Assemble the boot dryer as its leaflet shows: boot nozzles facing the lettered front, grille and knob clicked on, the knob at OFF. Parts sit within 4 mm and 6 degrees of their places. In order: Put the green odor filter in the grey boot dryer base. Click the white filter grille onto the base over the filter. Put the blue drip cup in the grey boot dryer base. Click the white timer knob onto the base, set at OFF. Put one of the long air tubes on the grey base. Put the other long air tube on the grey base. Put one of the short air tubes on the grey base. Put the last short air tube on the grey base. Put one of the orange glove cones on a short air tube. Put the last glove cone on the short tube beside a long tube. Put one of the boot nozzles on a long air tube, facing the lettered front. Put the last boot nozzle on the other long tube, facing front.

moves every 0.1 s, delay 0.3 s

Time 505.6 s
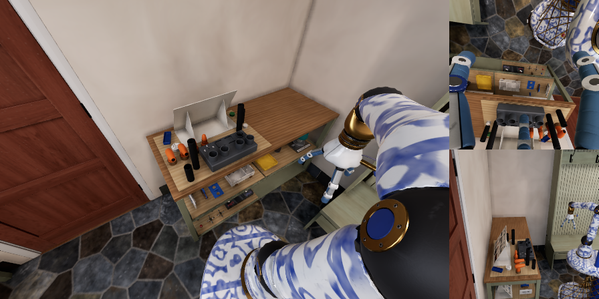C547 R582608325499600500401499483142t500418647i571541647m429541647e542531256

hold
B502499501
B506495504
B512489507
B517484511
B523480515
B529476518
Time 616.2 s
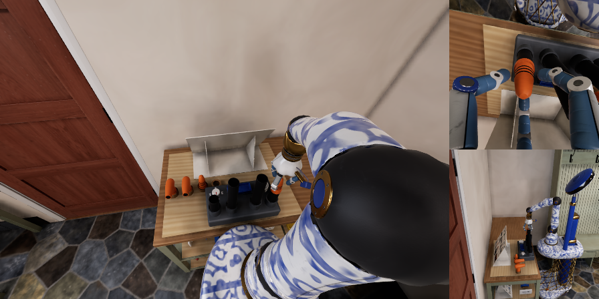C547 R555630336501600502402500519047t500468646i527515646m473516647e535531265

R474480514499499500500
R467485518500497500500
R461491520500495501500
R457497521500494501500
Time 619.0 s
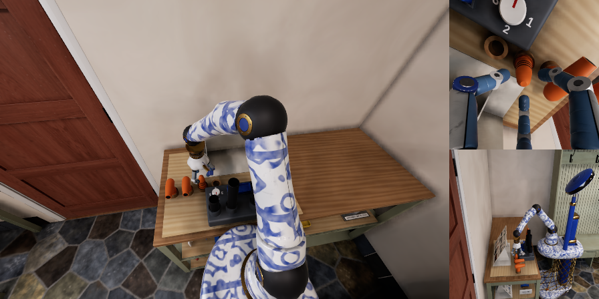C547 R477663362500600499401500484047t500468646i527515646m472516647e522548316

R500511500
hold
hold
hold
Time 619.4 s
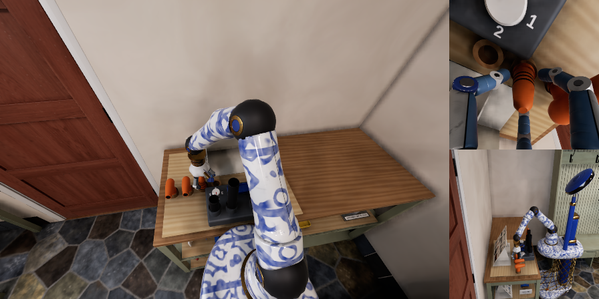C547 R477674362500600499401500485047t500468646i527515646m472516647e519553322

Rt500502500i498499500m503499500
Rt500508500i493496500m508496500
Rt500511500i490495500m511494500
Rt500511500i490494500m511494500
Rt500511500i490494500m510494500
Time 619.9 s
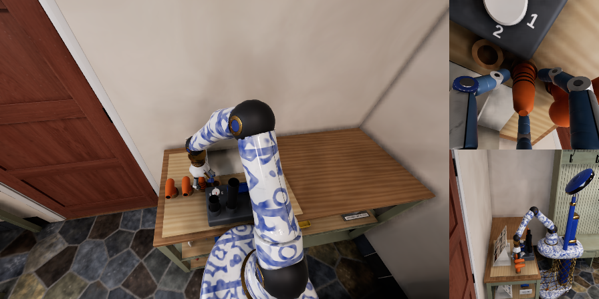C547 R477674362500600500401500485046t500469646i527515646m473515647e519554322

Rt500503498i496498498m505497497
Rt500507496i491495494m511493493
Rt500511493i485491490m517489489
Rt500510495i488493493m514491492
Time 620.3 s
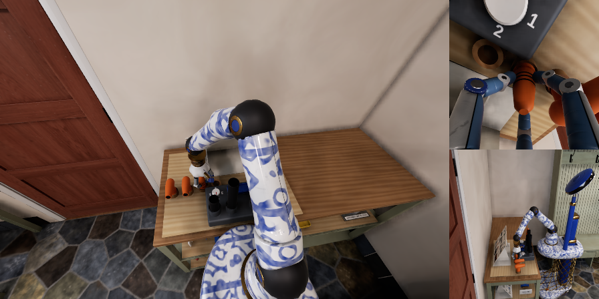C547 R477674362500600500401500485029t500478648i519511648m480512649e519554322

Ri488494494m513492493
hold
hold
R500485500
R501471500
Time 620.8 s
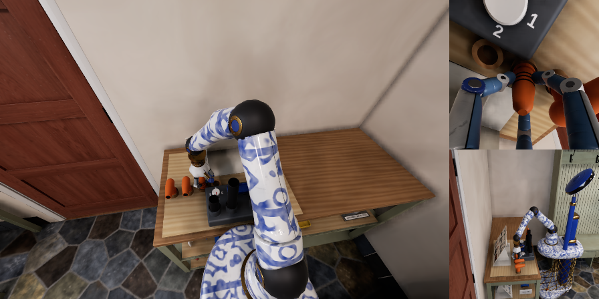C547 R477674362500600500401500485028t500478646i519510646m481511646e519554322

R502465498500506500500
R502463497500512500500t500512495i486494493m514490492
R504460494500515500500t500513494i485492492m516489491
R508458490499517500500t500515493i483491490m518487489
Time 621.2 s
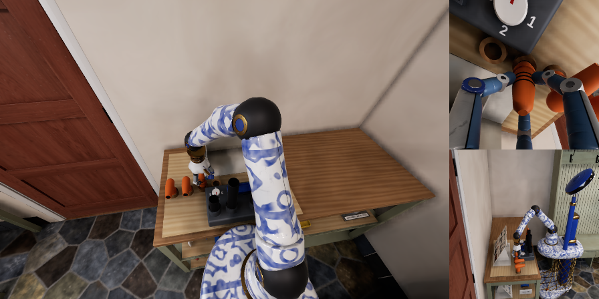C547 R477666362500600500401500486028t500478646i519510646m481511646e521551319

R512458485499518500500i483491491
R514460481500518499500
R515462477500518499500
R515464474499518499500
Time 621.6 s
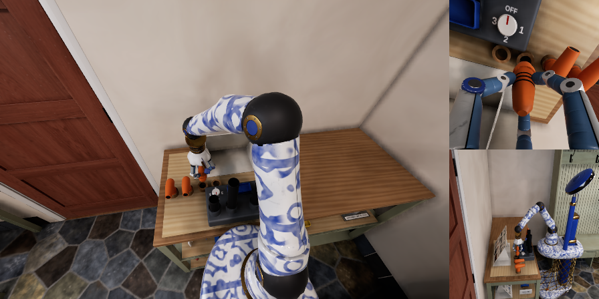C547 R479647358500600500400500510027t500478646i518510645m481511646e524542308

R516469470499518500500
R516475466499518500500
R515486461499518499500
R514497460499517499500
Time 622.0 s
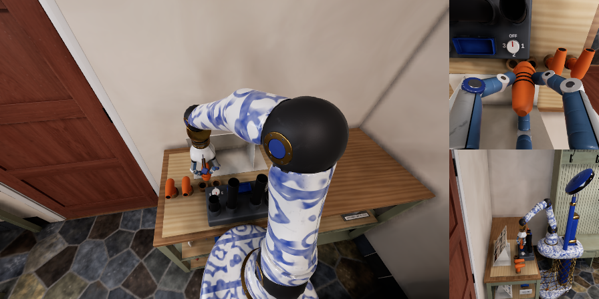C547 R486631347501600501407500537027t500478646i518510645m481511646e529534290

R511504466499514500500
R507507475499510500500
R504505487498506499500
R501502496t500512495i487493494m515489492
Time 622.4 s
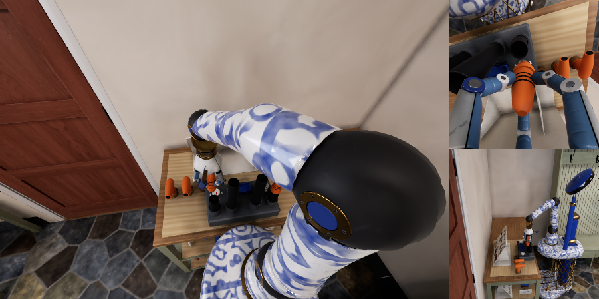C547 R493627330501600501421500561027t500478646i518510645m481511646e533531267

Rt500511495i489494495m513490493
Rt500510496i490495496m512491494
hold
R501501499
